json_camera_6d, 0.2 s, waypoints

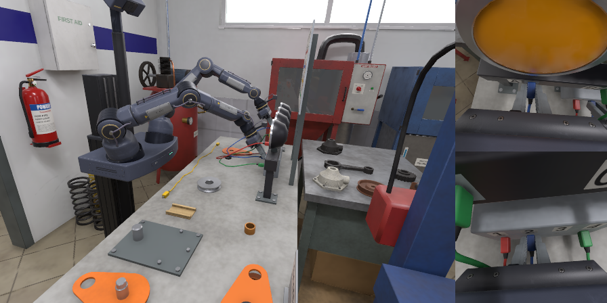R 189 21 1199, 52 84 16, -28 34 -90, 15. L 267 -143 1336, 52 84 15, -27 33 -90, 15. Base. Camera 490, 4 -93 -36
{"right": {"position": [0.189, 0.021, 1.199], "rotation": [0.809, -0.424, -0.408, -0.277, 0.337, -0.900], "gripper": 0.015}, "left": {"position": [0.267, -0.143, 1.336], "rotation": [0.813, -0.424, -0.399, -0.271, 0.332, -0.904], "gripper": 0.015}, "base": [0.000, 0.000, 0.000]}

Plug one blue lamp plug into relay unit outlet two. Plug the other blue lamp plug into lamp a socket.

{"right": {"position": [0.188, 0.021, 1.198], "rotation": [0.811, -0.424, -0.402, -0.276, 0.328, -0.903], "gripper": 0.029}, "left": {"position": [0.266, -0.144, 1.336], "rotation": [0.814, -0.421, -0.399, -0.272, 0.330, -0.904], "gripper": 0.029}, "base": [0.000, 0.000, 0.000]}
